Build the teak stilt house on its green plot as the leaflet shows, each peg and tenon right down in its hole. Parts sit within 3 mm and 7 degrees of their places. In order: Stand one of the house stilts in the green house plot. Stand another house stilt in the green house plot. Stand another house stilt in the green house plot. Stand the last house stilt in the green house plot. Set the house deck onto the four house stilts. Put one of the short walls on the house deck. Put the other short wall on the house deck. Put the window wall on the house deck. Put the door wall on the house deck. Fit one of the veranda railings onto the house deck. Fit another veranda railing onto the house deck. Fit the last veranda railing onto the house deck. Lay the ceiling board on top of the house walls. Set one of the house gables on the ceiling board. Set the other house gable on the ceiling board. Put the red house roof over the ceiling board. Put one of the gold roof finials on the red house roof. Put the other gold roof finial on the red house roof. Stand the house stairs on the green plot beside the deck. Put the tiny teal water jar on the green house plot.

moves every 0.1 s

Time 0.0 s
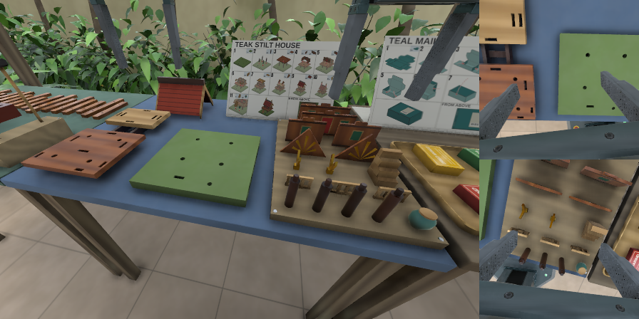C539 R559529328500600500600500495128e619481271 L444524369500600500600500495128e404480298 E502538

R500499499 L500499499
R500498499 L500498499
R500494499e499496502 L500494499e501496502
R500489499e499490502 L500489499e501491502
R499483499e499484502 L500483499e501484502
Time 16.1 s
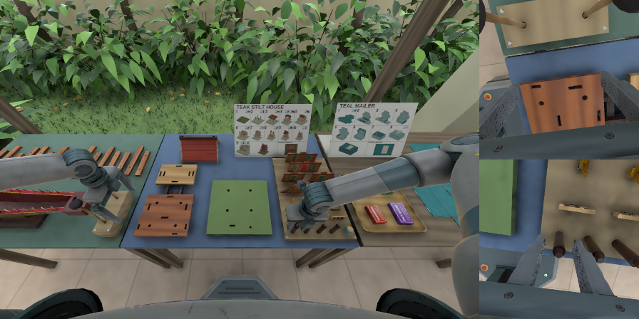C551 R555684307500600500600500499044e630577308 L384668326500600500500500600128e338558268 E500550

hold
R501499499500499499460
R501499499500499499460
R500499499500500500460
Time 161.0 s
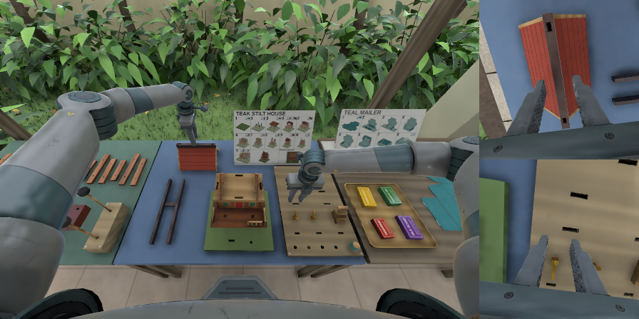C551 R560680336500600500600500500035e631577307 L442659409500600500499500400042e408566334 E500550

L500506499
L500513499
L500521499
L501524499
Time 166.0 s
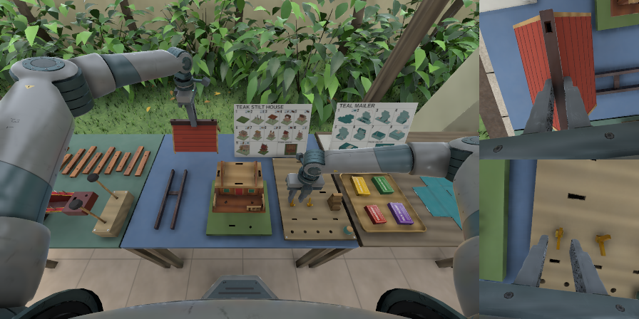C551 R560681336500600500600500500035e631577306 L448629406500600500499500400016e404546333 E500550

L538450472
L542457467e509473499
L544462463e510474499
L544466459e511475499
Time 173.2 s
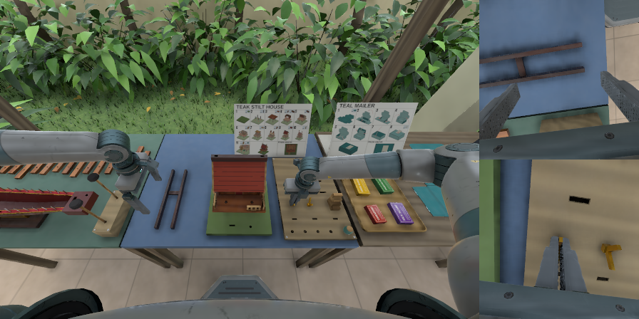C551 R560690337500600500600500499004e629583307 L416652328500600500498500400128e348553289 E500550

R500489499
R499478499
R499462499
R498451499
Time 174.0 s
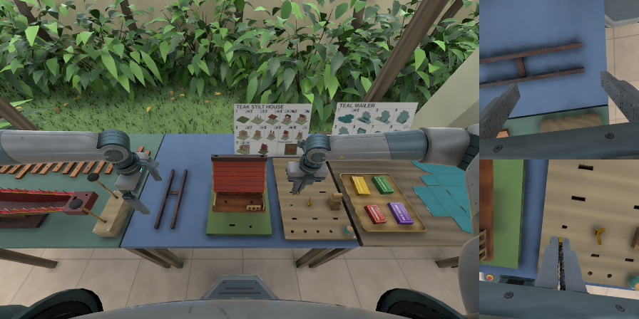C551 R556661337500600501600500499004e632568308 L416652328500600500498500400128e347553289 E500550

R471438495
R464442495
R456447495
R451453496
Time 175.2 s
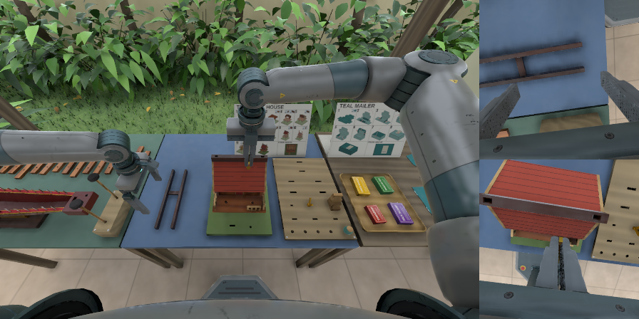C551 R504618341500600500600500499004e591545334 L416652328500600500498500400128e348553289 E500550

R442469520
R443473521
R447482521
R454493519
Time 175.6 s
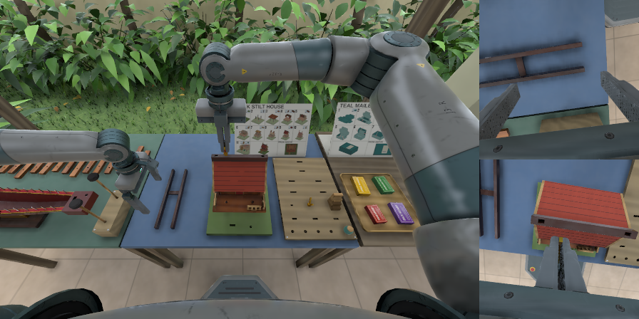C551 R487609348501600500600499499004e571539337 L416652328500600500498500400128e348552289 E500550

R467505514
R480513509
R492512504
R498507501
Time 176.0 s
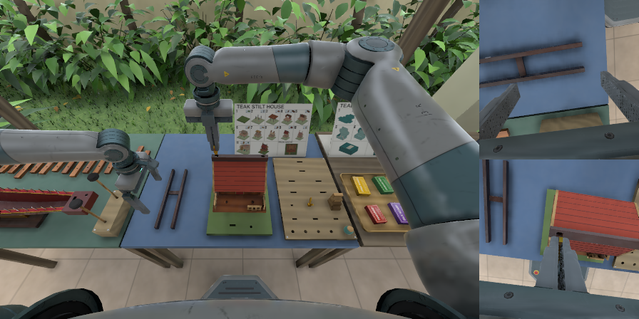C551 R478612352500600500600500499004e562541338 L417652328500600500498500400128e348552289 E500550

hold
R501500498500501500500
hold
R501499499
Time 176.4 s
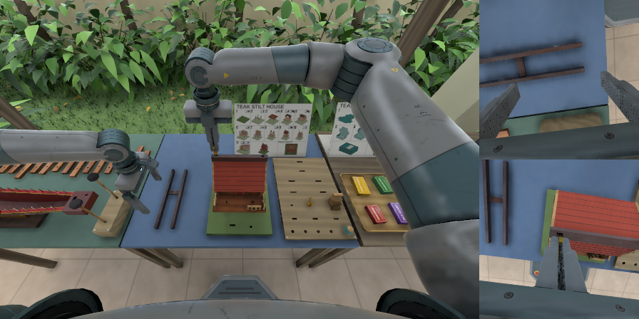C551 R478613352500600500600500498004e562541338 L417652328500600500498500400128e348552289 E500550

R501501500
R502504501
R502508501
R502510501
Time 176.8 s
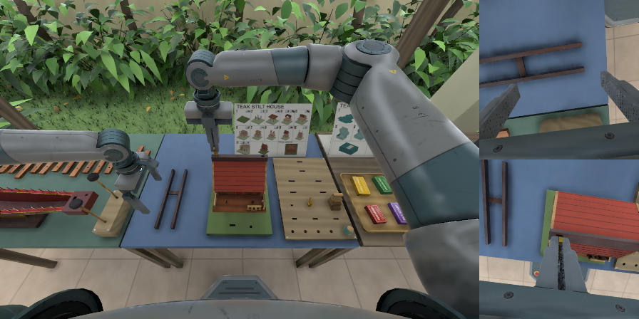C551 R478615353500600500600500498004e562542338 L417652328500600500498500400128e348552289 E500550

R501511500
R501511499
R501509499
hold
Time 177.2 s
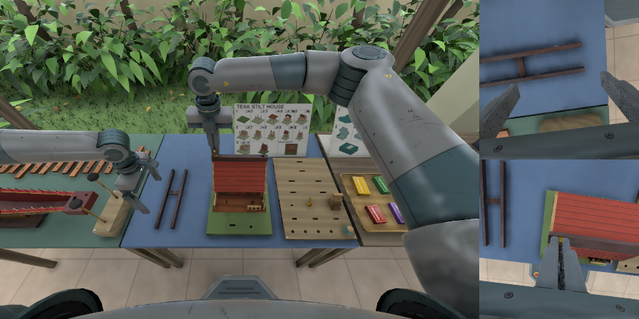C551 R478618353500600500600500498004e562545338 L417652328500600500498500400128e348552289 E500550

hold
R502501499500500500521
hold
hold
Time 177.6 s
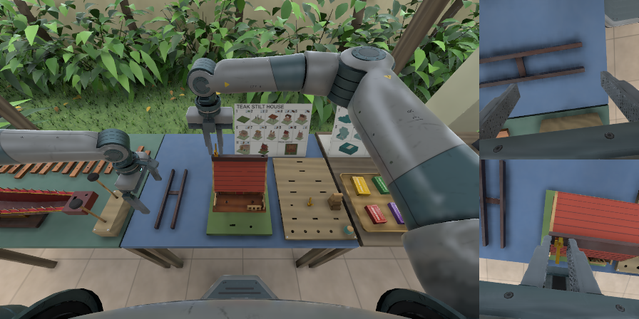C551 R478619353500600500600500498025e562545339 L417652328500600500498500400128e348552289 E500550

R501499499 L501499499
R501496498
R501484498
R501471498
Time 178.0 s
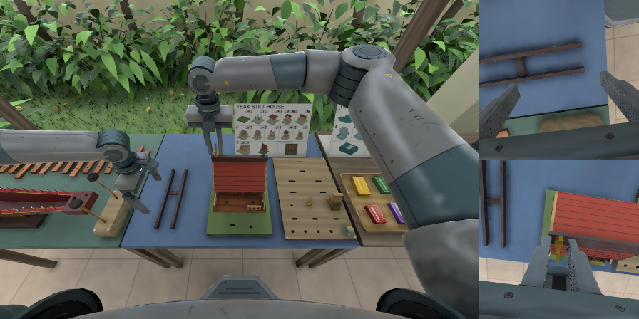C551 R478617353500600500600500498025e562544338 L417652328500600500498500400128e348552289 E500550

R504459498
R510456495
R522465491
R535482486
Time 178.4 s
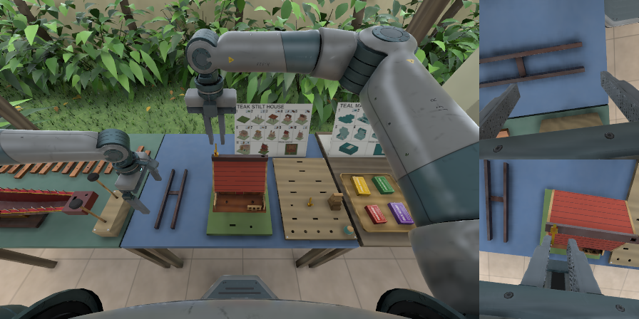C551 R482604351500600501600500498025e565537337 L417652328500600500498500400128e348552289 E500550

R547503482
R555519480e553510494
R558531479e556516492
R558536480
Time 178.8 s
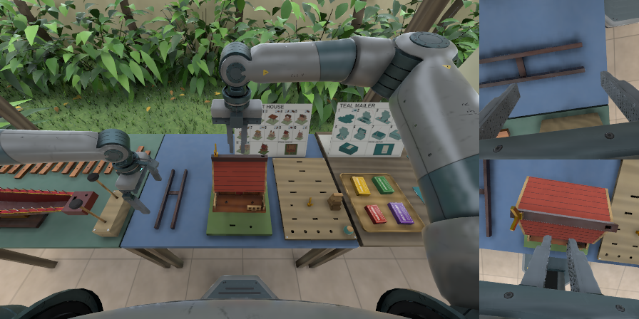C551 R500610345500600501600500498025e582539335 L416652328500600500498500400128e348552289 E500550

R557539481
R557539483499500500503
R557540484
R558540486
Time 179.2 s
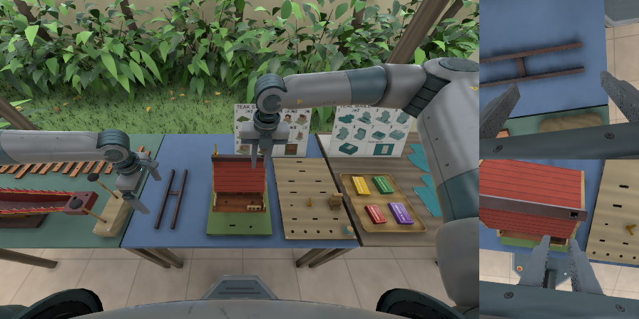C551 R516622340500600500600500498028e601547330 L416652328500600500498500400128e348552289 E500550

R558541488500499500500
R558541490500499500503e550523472
R558541491e547520470
R558540493
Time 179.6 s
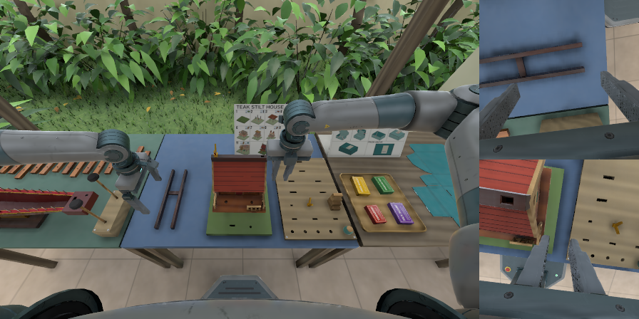C551 R535637337499600500600501499031e618555321 L416652328500600500498500400128e348553289 E500550

R558541495
R558540497500500499503
R558541499
R557542500
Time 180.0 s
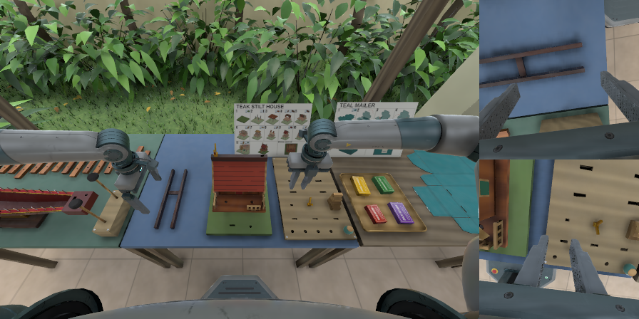C551 R557652336500600500600500499034e633562309 L416652328500600500498500400128e347552289 E500550

R556544502
R553546502501500500500e525515469
R547549502e517516476
R539550502e511515483
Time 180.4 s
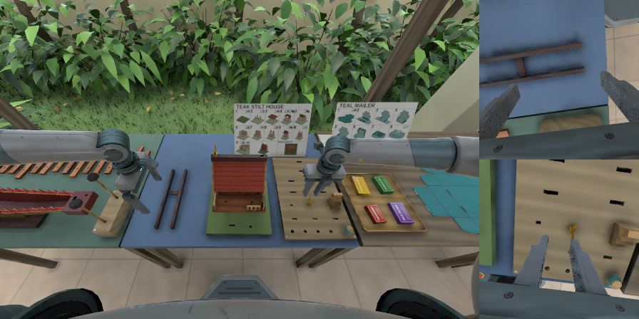C551 R574669337500600500600500499034e642568298 L416652329500600500498500400128e347552289 E500550

R527544501e504516491
R516534500e499515497
R507520500
hold
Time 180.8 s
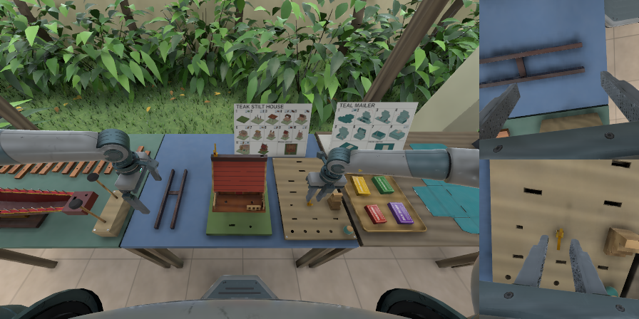C551 R580680337500600500600500499034e643572295 L416652328500600500498500400128e347552289 E500550

hold
hold
hold
R500510499
R500520499
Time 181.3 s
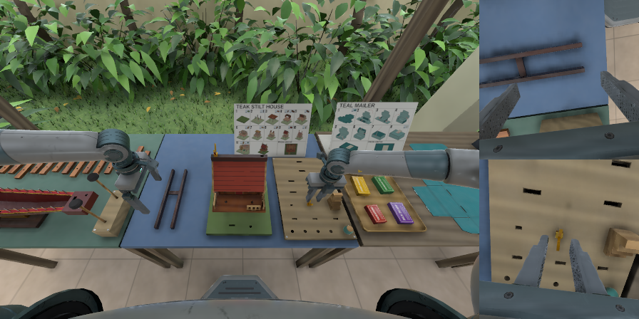C551 R580681337500600500600500499034e643573295 L416652328500600500498500400128e347552289 E500550

R500527499500499500500
R500525500
R500517499
hold
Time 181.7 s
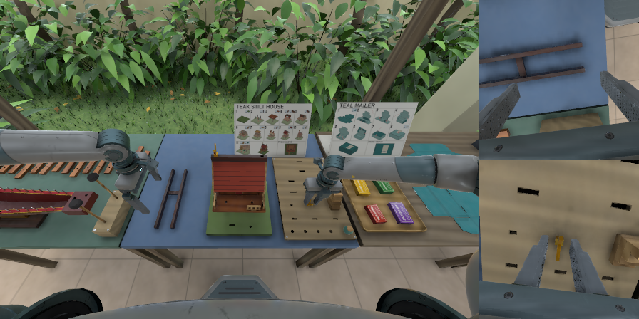C551 R580689337500600500600500500034e641578296 L416652328500600500498500400128e347552289 E500550

R500502499
R500500500500500500466
hold
hold
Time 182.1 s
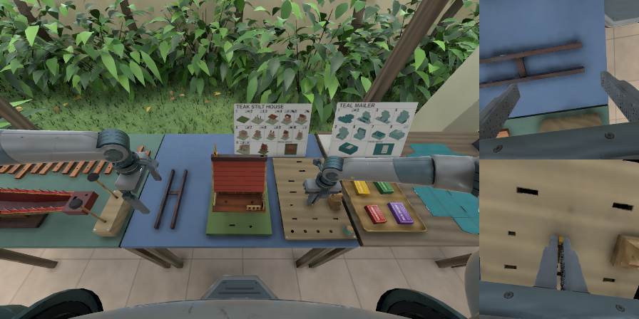C551 R580690337500600500600500500004e640578296 L416652328500600500498500400128e347552289 E500550

R500499499
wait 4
R501499499
hold
hold
